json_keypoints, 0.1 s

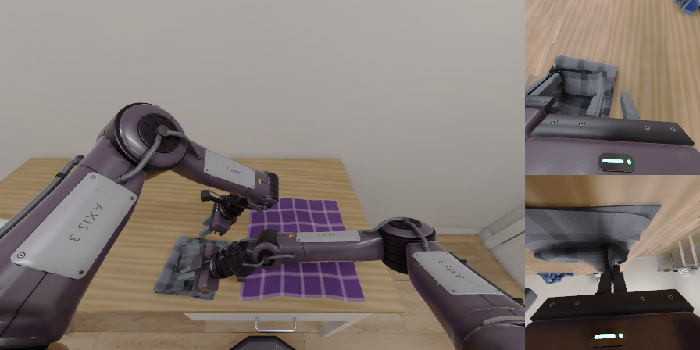R 333 224 873, -1 84 -55, -100 -1 0, 4. L 468 187 900, -5 68 -73, 100 1 -6, 30. Base. Head 0 45. Camera 138 0 1478, 70 0 -71, 0 -100 0
{"right": {"points": [333.7, 123.9, 938.6, 344.8, 224.4, 872.9, 321.0, 224.3, 873.0]}, "left": {"points": [474.6, 105.9, 988.1, 493.3, 187.3, 898.3, 443.5, 186.9, 901.5]}, "base": [0.0, 0.0, 0.000], "head": [-0.002, 0.786]}

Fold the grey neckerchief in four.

{"right": {"points": [333.3, 123.6, 938.7, 344.6, 224.1, 873.0, 320.3, 224.0, 873.1]}, "left": {"points": [486.5, 106.4, 1008.1, 504.4, 180.6, 912.3, 454.7, 180.1, 915.5]}, "base": [0.0, -0.1, 0.000], "head": [-0.001, 0.786]}
